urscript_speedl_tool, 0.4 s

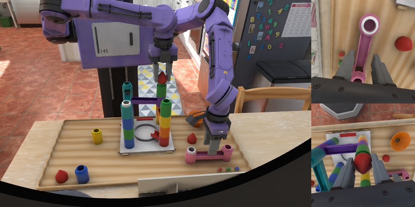R 31 377 744, 0 100 0, 98 0 20, 37. L 198 539 550, 0 100 0, -11 0 99, 38. Base. Camera 1349, 1 55 83, 100 -2 0

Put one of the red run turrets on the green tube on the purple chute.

speedl(in_tool([0.002, 0.001, 0.032, 0.02, 0.00, 0.00]), a=5) # right
rq_move(120) # right
speedl(in_tool([0.000, -0.002, 0.067, -0.01, 0.00, 0.00]), a=5) # left
rq_move(255) # left
set_base([0.000, 0.000, 0.000])
